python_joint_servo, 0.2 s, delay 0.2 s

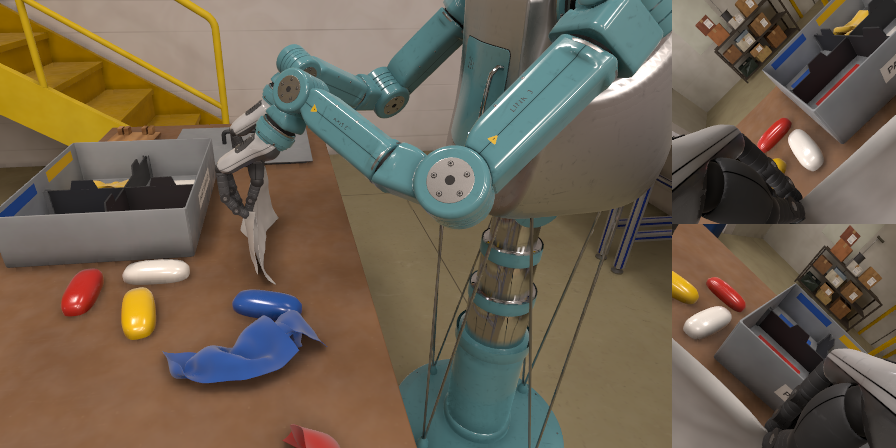R joints 40 12 -39 94 10 -85 38, 547 -102 147, 0 0 -100, 100 1 0, 0, tips 14 37 125, 19 48 125, 5 47 125. L joints 44 15 -45 93 12 -85 46, 545 94 146, 0 0 -100, -100 -1 0, 0, tips 16 -42 125, 20 -53 126, 3 -47 125. Torso joints 397. Base. Camera 446 830 510, -7 -88 -48, -100 8 0
right.servo_j([0.703, 0.218, -0.678, 1.635, 0.173, -1.488, 0.667])
right.gripper.move(0.000)
right.move_thumb(0.014, 0.037, 0.125)
right.move_index(0.019, 0.048, 0.125)
right.move_middle(0.005, 0.047, 0.125)
left.servo_j([0.763, 0.256, -0.792, 1.630, 0.212, -1.490, 0.796])
left.gripper.move(0.000)
left.move_thumb(0.016, -0.042, 0.125)
left.move_index(0.020, -0.053, 0.126)
left.move_middle(0.003, -0.047, 0.125)
torso.move(0.397)
base.move(0.000, 0.000, 0.000)

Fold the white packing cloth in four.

right.servo_j([0.775, 0.194, -0.657, 1.536, 0.201, -1.463, 0.626])
right.move_thumb(0.017, 0.057, 0.118)
right.move_index(0.019, 0.035, 0.120)
right.move_middle(0.005, 0.041, 0.122)
left.servo_j([0.834, 0.214, -0.777, 1.522, 0.233, -1.466, 0.758])
left.move_thumb(0.017, -0.062, 0.116)
left.move_index(0.020, -0.039, 0.121)
left.move_middle(0.005, -0.041, 0.122)
